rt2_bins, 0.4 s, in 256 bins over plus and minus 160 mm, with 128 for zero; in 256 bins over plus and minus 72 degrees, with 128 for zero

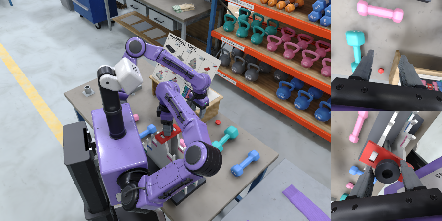R 271 42 332, 0 0 -100, -44 -90 0, 55. L 477 180 230, 1 0 -100, -38 93 0, 52. Base. Camera 37 -690 1181, 21 69 -70, 95 -30 -1

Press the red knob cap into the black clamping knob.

0 159 104 134 128 129 127 107 162 128 100 134 123 151 115 128 128 128
